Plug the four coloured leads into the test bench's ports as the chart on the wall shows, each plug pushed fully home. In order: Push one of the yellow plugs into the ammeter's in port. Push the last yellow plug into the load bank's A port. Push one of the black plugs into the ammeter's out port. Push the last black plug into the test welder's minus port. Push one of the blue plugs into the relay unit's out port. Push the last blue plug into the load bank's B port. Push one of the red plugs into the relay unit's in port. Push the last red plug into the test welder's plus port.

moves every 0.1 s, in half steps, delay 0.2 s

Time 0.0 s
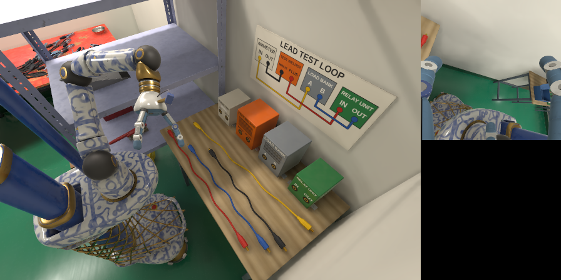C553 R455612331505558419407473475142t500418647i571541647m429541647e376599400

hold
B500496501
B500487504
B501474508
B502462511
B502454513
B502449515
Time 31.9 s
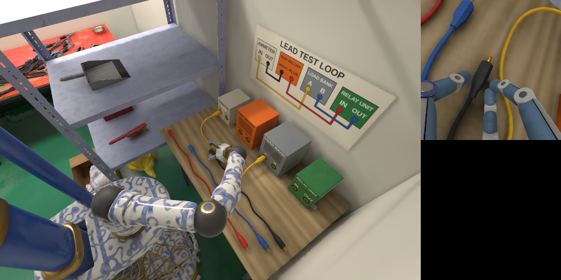C553 R500720394466576555585500553019t500461647i507503648m493503648e495644288

R495508503t500505500
R498504500t500505500
Rt500507498i488494493m512494493
R500498500t500520492i472485478m527485478
R500494500t500532484i461478459m539479460e500500498
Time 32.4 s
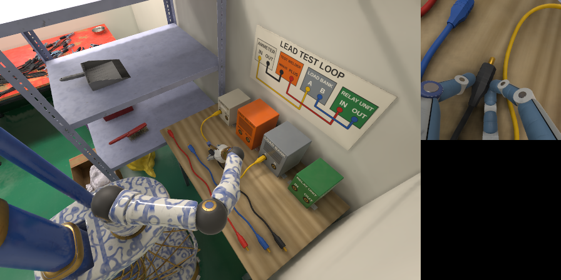C553 R498723395466576555585500553015t500467647i506503648m494503648e495645289

R500482502t500528487i465481465m535481466e500496498
R499470504t500525489i467482470m533483470e498486499
R498464509e497478503
R497464511e497478505
R497470511t500526488i466482467m534482468e499486506
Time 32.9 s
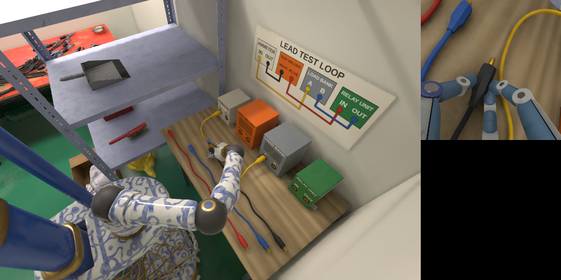C553 R498718396466576555585500553011t500469646i505501647m495501647e495642289

R498478509t500530486i463480462m537480463
R499488506t500533483i460478456m540479457
Rt500534482i459478454m541478454
hold
hold
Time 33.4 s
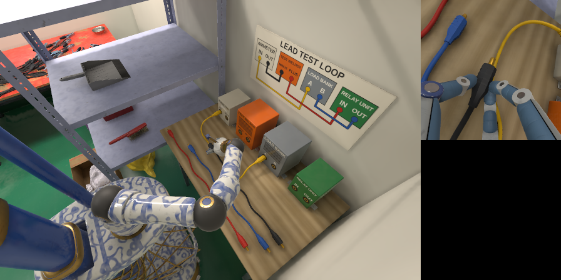C553 R498713398466576555585500553010t500470645i504501647m495501647e495640290

R495490514500512500500
R491480529498526500500
R488478534498532500500
R489482531500536500500
R491484531500538500500
R489486531500538500500
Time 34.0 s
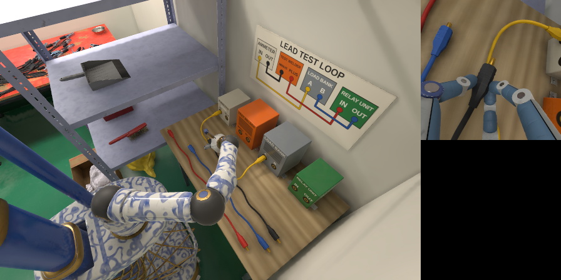C553 R497709404477576560594500535010t500470645i504501647m495501647e492628294

R488490534500536500500
R488492534498536500500
R488494534498538500500
R488496534498538499500
R490498535498538499500
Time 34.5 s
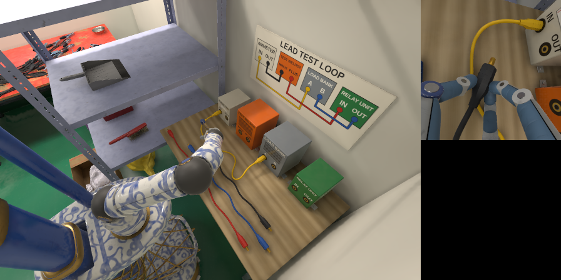C553 R494706414499577564600501501010t500470645i504501647m495501647e481606313

R490498535498538500500
R492500535498538500500
R494502534498538499500
R496502536497538497500
R501504537498538499500
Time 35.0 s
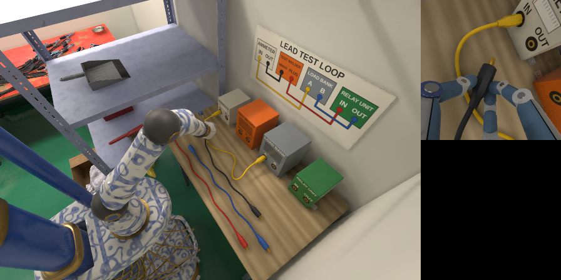C553 R493706424521577560594501466010t500470645i504502647m495501647e458594340

R505506536498540499500
R510510535498540499500
R512512532498538499500
R517514529498538499500
R523514525498538499500
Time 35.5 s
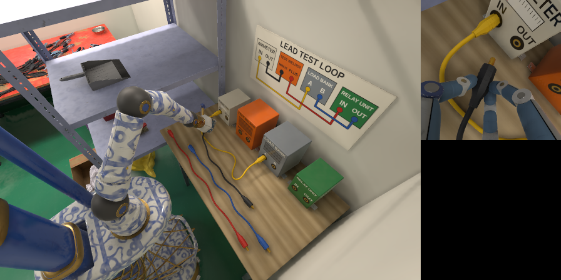C553 R495707433541577549576501435010t500470645i504502647m495502647e434599362

R527514524496536499500
R528516522498526499500
R525516517498514499500
R514512507498506499500
hold
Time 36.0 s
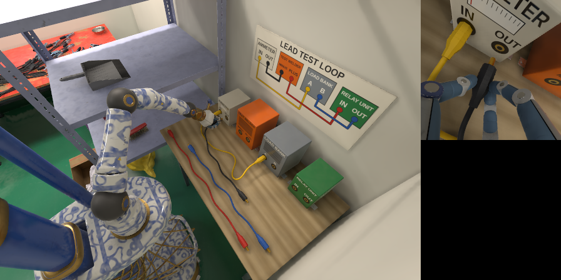C553 R502710440553577534554501416010t500470645i504502647m495502647e420613376

hold
hold
hold
R500500500
R505500503500502500500
R512500507
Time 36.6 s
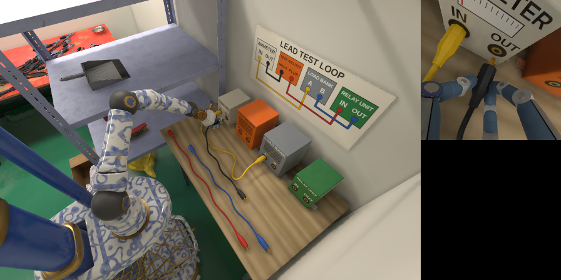C553 R503711440554577533552500415010t500470645i504502647m495502647e420614377

R514500509500502500500
R514500509
R514498509
R516500508
R517500510
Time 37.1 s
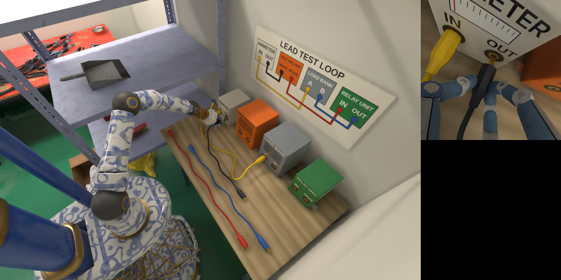C553 R506711443555577532551500414010t500470645i504502647m495502647e422617378

R519500512
R522500513
R526498514
R524500513
hold
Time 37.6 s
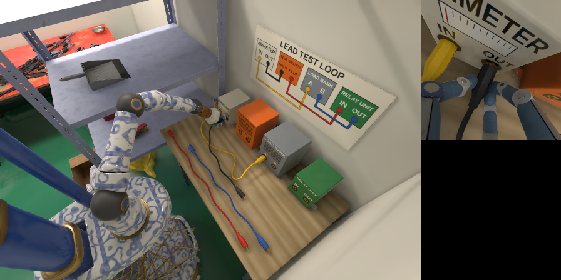C553 R510711445554578532552499414010t500471645i503502647m494502647e425620379

R512500507
R500500500
R497500495
hold
R500500498
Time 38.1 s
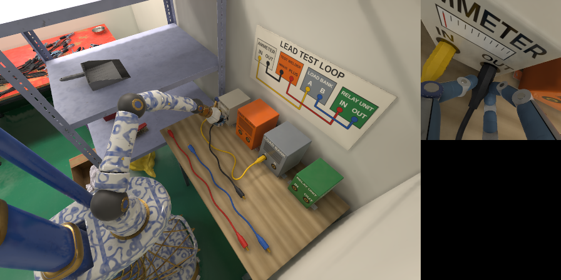C553 R510711445554577533552499415010t500471645i504502647m495502647e424619379

R500500498
hold
Rt500494499i487493489m514493489
Rt500476499i505503499m497503499
Rt500475499
Rt500476499
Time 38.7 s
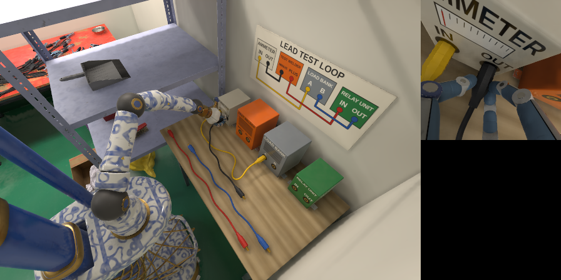C553 R510711444555577532551500414016t500464644i505501646m494501646e424619379

Rt500498502i501502501
Rt500508502
Rt500511502
Rt500507501
hold
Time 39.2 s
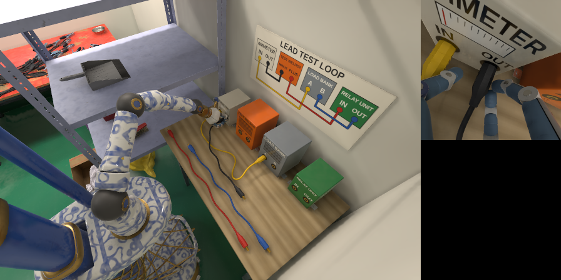C553 R509711444555577532551500414029t500452646i509505647m492505646e424619379

hold
hold
R489478490
R478454479500502500500
R476440461500514500500e456454478
R479442446500526500500
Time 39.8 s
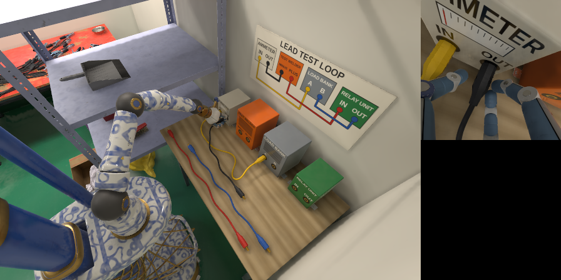C553 R508708443555577532551500414027t500455646i508505647m492505646e421615377

R487460431500534500500
R498478422500538498500
R507492418498540499500
R511498417498540499500
R511500417500540498500
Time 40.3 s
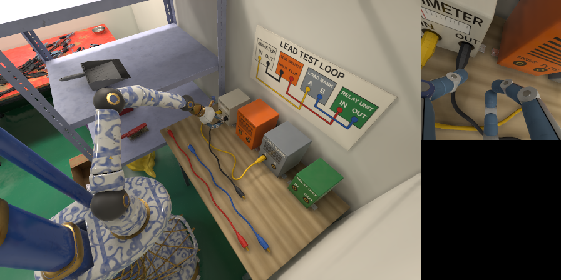C553 R504697425561577518527501404027t500455646i508505647m492505646e406610375

R513504417498540499500
R513504419498540500500
R515504418500540500500
R513506419500538498500
R513506419498538499500
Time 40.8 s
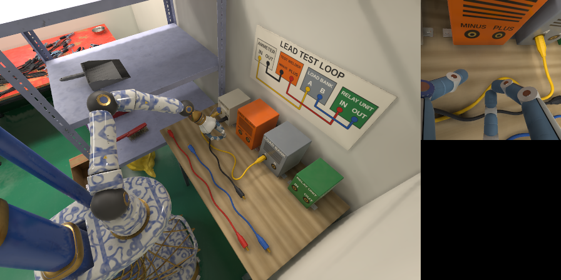C553 R507698402563577494490501400027t500455646i508505647m492505646e401615377

R513504419498540500500
R515504418498540500500
R516506420500538498500
R516508420500538498500
R516510420498538500500
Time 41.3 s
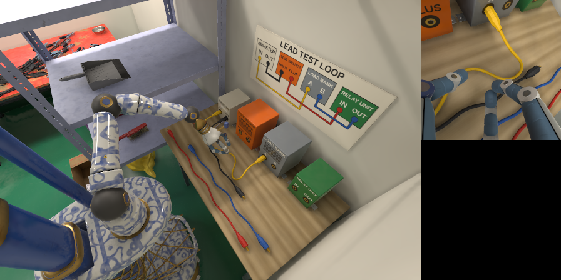C553 R511700379557577472455500411027t500455646i508505647m492505646e403621380

R516514420498538500500
R516520422500538500500
R519524425500538500500
R522534431498534500500e551548514
R520542439500530500500e546554513
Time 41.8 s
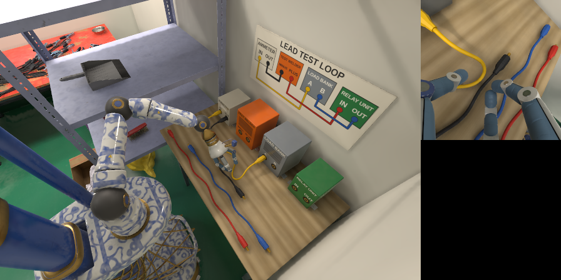C553 R515704357544577453426500432027t500455646i508505647m492505646e413628384

R516540457500518498500
R512532474500508500500
R506518490
R503506497500500500500
hold
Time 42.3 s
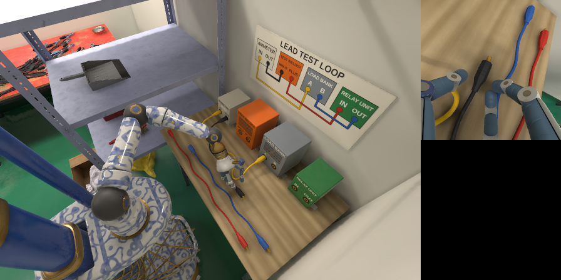C553 R519714344534577445415500448027t500455646i508505647m492505646e423638385

hold
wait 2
R497508495500498500500t500505500i495497499m504498500
R495516487500496500500
R501526485500496500500i496498500
R509532487t500505500m503498500
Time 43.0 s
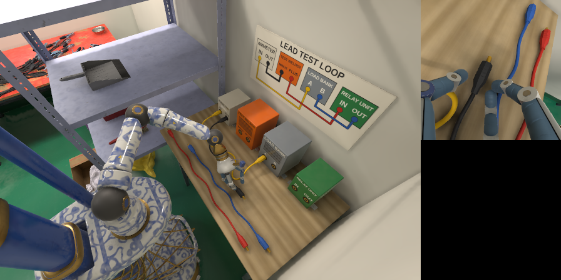C553 R519715343534577446415500447023t500457647i507504647m493504647e422638386

R512528489t500505500i497499499
R508520492t500505500
R505514497t500505500m503499499
R503508497t500505500
Rt500505500i495499499m505499499
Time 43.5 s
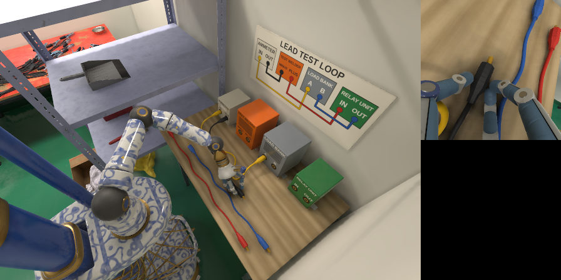C553 R521722341535576446416500445017t500465647i507502648m493503648e426641386

Rt500506498i489495494m510495494
R502498500t500521492i472485479m527485479
R502494500t500534483i460478459m539478459
R500482500t500530486i464481465m536480465
R499470502t500526489i467483470m533483470
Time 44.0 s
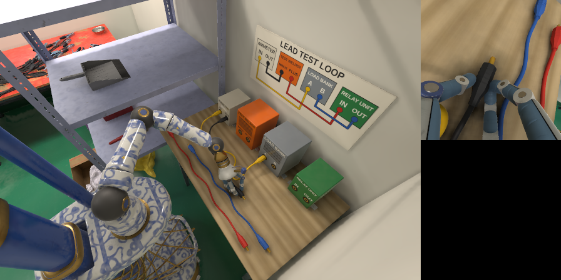C553 R521723341535577446416500445012t500469646i505501647m495501647e426641386

R498464509
R497464513
R499470513t500527487i465482467m534481467
R498480509t500531485i463480462m537480462
R499488504t500534482i460478456m540478456
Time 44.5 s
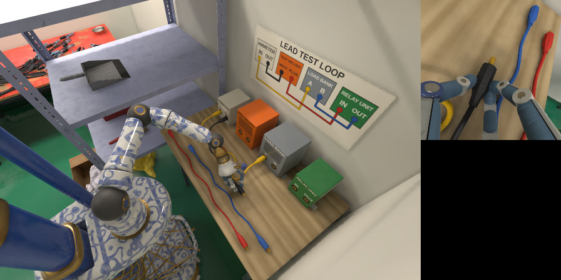C553 R521714343535577446416500445011t500469646i505501647m495501647e424637385

Rt500535481i459478453m541478453
hold
hold
R495490520500492500500
R490478542500480500500
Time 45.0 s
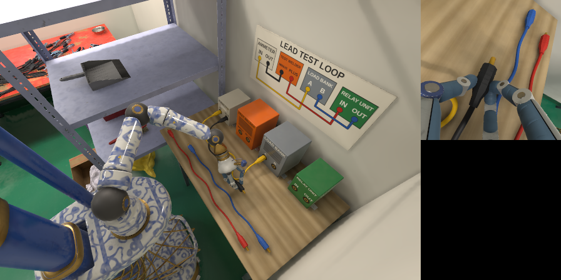C553 R521712343535576446416500445010t500470645i505502647m496502647e423636385

R488476550500470500500
R488482552500466500500
R489488554500464502500
R487490555500462502500
R487490555500462500500
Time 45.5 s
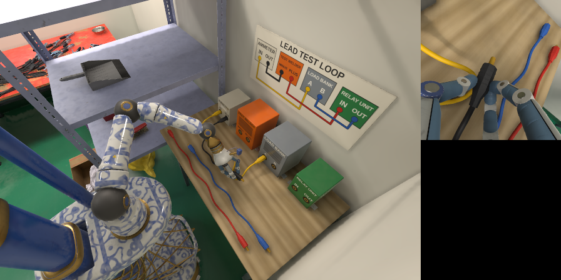C553 R518708357548577457434500425010t500470645i505502647m496502647e413629384

R487494555502462500500
R487496555502462501500
R489496554500462502500
R489498554500462500500m540477454
R487500555500464500500
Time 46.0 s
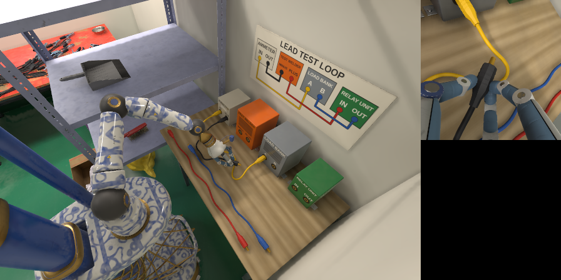C553 R515706373560577478465500406010t500470645i505502647m496502647e407618379

R489500554500464502500
R491500556502462501500
R493500555502462501500
R493502555500462502500
R495504555500462502500
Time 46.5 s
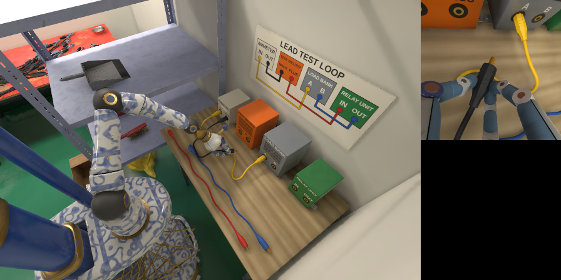C553 R512706389564577500500500400010t500470645i505502647m496502647e410608373

R501506553502462501500
R507506554502462501500
R513508552500462502500
R526514547500462502500
R537516540502466501500
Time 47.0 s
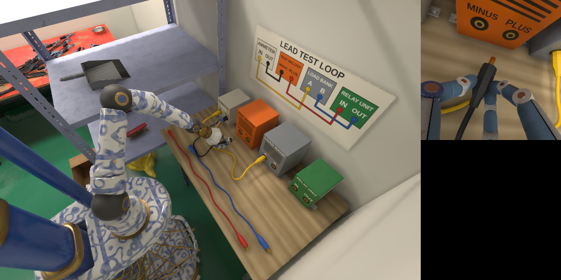C553 R513708404560577522535499406010t500470645i505502647m496502647e426601366

R538514530502478501500
R529512520502488501500
R516508508
Rt500532484i461478458m539478458
Rt500529486i463480463m536480463
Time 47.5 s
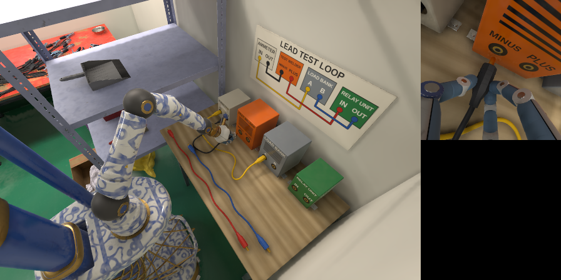C553 R521711412554577533552500414010t500470645i505502647m496502647e443602361

Rt500525489i467482470m533482470
R502500500
R507500504
R510500508499502502500
R513498509
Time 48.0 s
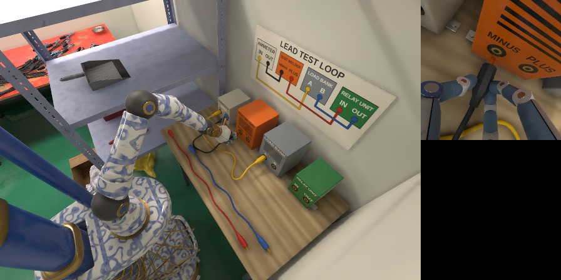C553 R522711412554577533552500414011t500470645i505502647m495502647e444602361

R513498509
R516500508
R517500510
R517498512
R522498513t500528487i464480464m536480464
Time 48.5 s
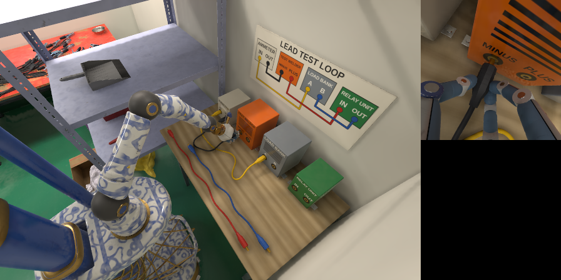C553 R526711415554578532551500414011t500470645i505502647m495502647e445605363

R522500513t500531485i462479459m539479459
R527500516t500534482i460477454m542478453
hold
hold
R505500503m542477453
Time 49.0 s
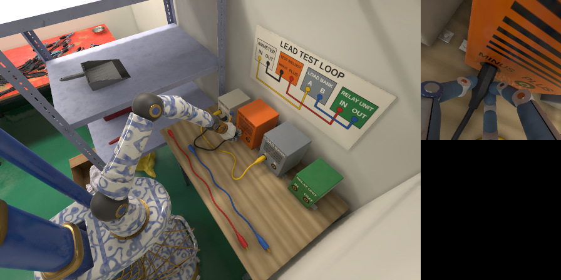C553 R528711416553579532552500414010t500471645i503502647m494502647e447607363

R495498497
R495500497
R497500497
hold
hold
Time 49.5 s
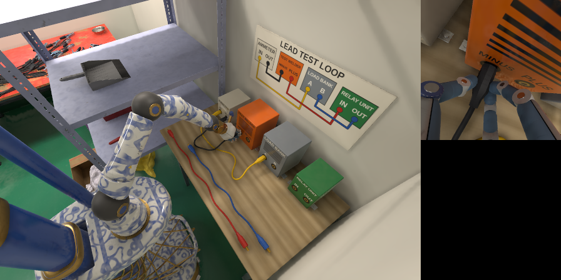C553 R528711416554578532551500414010t500471645i504502647m495502647e446606363

Rt500496499i487493489m514493488
Rt500476499i504503499m496503499
Rt500475499
Rt500474498
Rt500497501
Rt500508502
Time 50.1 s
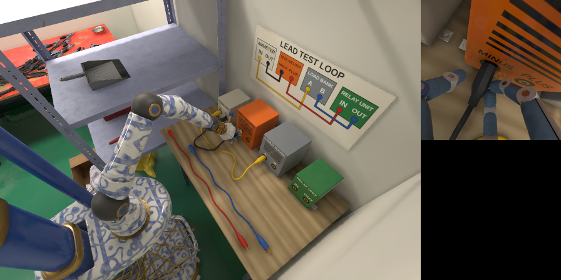C553 R527711416554578532551500414032t500446644i508504646m492504646e446606363

Rt500512503
hold
hold
hold
hold
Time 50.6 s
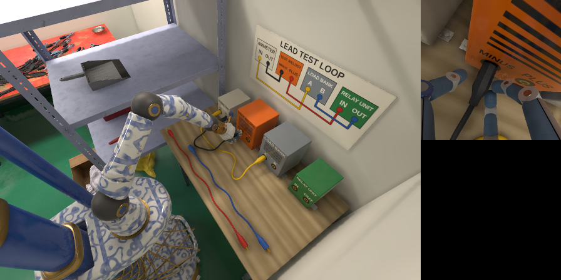C553 R527711416554578532551500414027t500455647i508505646m491505646e446606363

R490478492
R481456480
R475442463500508498500
R475442446500518498500
R482456428500528500500
R495476411500534500500
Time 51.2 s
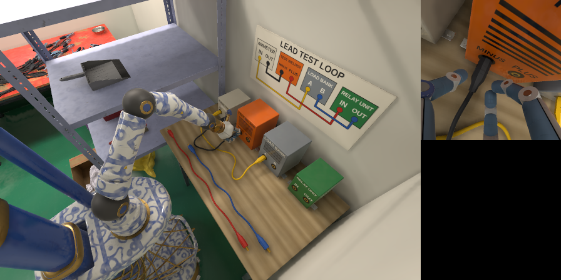C553 R523702410556577530547500412027t500455647i508505646m491505646e437596359

R505490404498536499500
R507496404498538499500
R509500403500538498500
R511504403500538498500
R511506403498538499500
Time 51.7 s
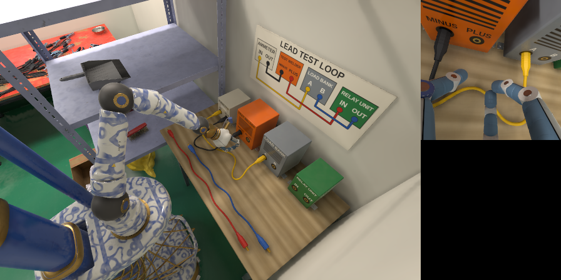C553 R523697385562577512518501402027t500455647i508505646m491505646e426594360

R509504403498536499500
R511504403500536498500
R511506403500538498500
R512504405498538500500e510518516
R512504405498536500500
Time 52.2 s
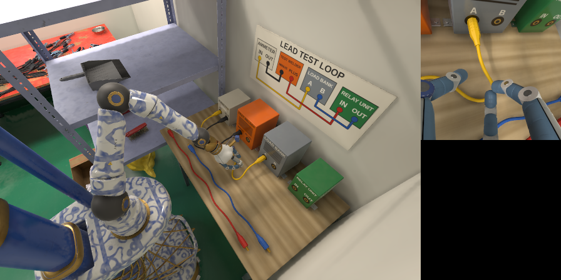C553 R525698357563577490484501401027t500455647i508505646m491505646e425597363

R511504403498536499500
R511506403498536499500
R512506405498536499500
R512506405498536499500
R512508405500536498500
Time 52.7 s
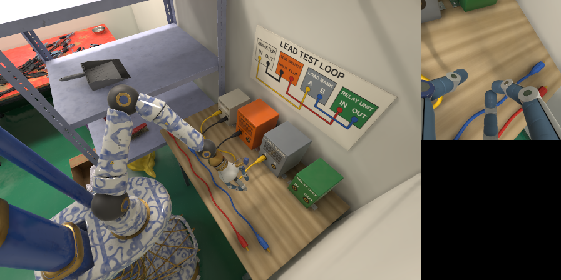C553 R528700330557576469451500413027t500455647i508505646m491505646e432603366

R514512404500536500500
R517520407498536500500
R520528413498534499500
R519536425500528498500
R518542438500522500500
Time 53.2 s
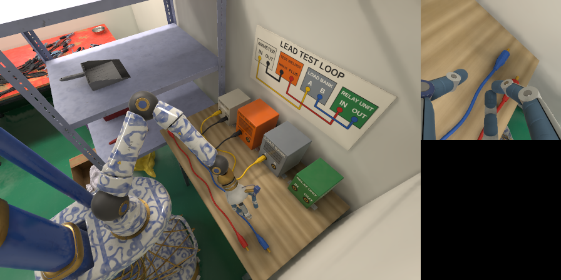C553 R532704304543576451425500434027t500455647i508505646m491505646e448613367

R517540459500512500500
R513532478500504500500
R506516490
hold
hold
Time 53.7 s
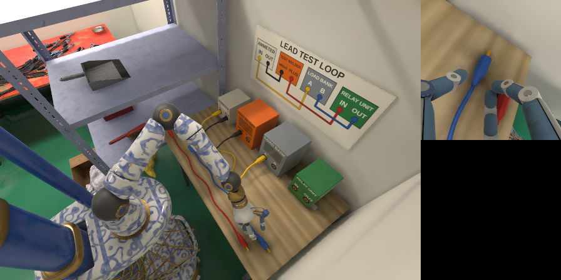C553 R536714291536576445416500445027t500455647i508505646m491505646e459621365

hold
R505510495500498500500t500503500i498499500m502499500
R509520487t500505500i496498500m504498500
R514526482500498500500
R515528484t500505500i496498500m504498500
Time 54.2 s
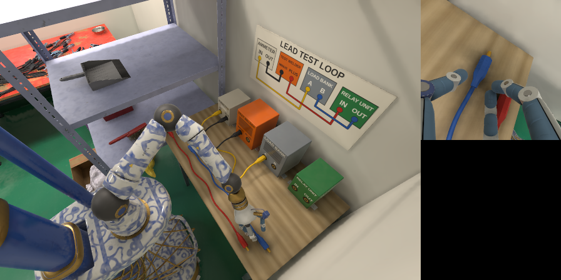C553 R536715290536576446417500444025t500456647i508505646m492504646e461622363

R515524486t500505500
R511520487t500505500
R508514492t500505500
R505506497t500505500i497499499
R502502500t500505500
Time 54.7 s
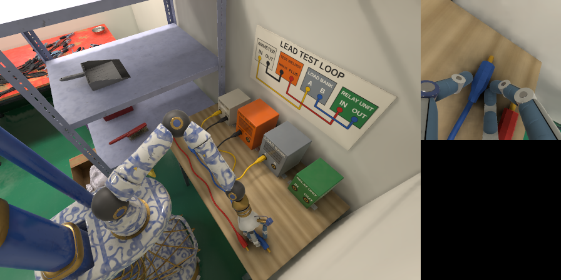C553 R540722286537576446417500444018t500464647i506503648m493503648e468625360

Rt500506500
R500498500t500511496i483491489m516491489
R502494500t500523490i470483474m529484475
R502482500t500526488i467481470m533482470
R502470501
R505464505
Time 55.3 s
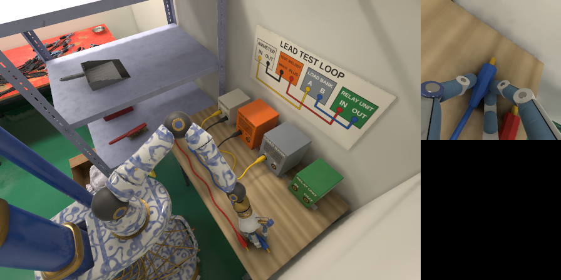C553 R541722286537576446417500444012t500469646i505502647m494502647e467624360

R510464508t500527488i467481469m534482469
R510470508t500530485i464480463m537480463
R508478506t500533483i461478458m539479458
R505488503t500535481i460478455m540478455
hold
